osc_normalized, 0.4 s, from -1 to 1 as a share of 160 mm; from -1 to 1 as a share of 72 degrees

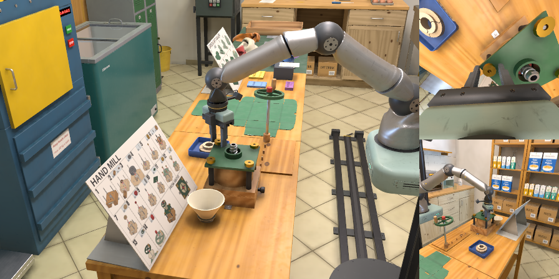R 657 175 161, -1 0 -100, -81 59 1, 42. Base. Camera 382 1473 851, 20 -87 -46, -98 -22 -2

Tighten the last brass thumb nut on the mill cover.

[0.001, -0.005, 0.000, 0.005, -0.004, 0.716, 0.24, 0.000, 0.000, 0.000]
